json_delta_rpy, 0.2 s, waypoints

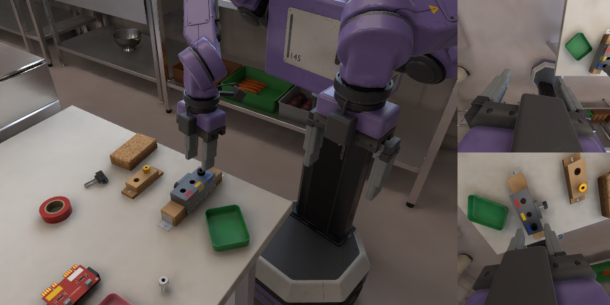R 522 -9 98, 10 0 -100, 0 -100 0, 42. L 508 297 238, 0 0 -100, 0 -100 0, 94. Camera 926 475 608, -56 -55 -62, -70 71 0

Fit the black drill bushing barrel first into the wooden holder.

{"right": {"position": {"x": -0.6, "y": -0.3, "z": -1.0}, "rotation": {"roll": 0.0, "pitch": 0.4, "yaw": 0.0}}, "left": {"position": {"x": -0.2, "y": -0.6, "z": 0.1}}}
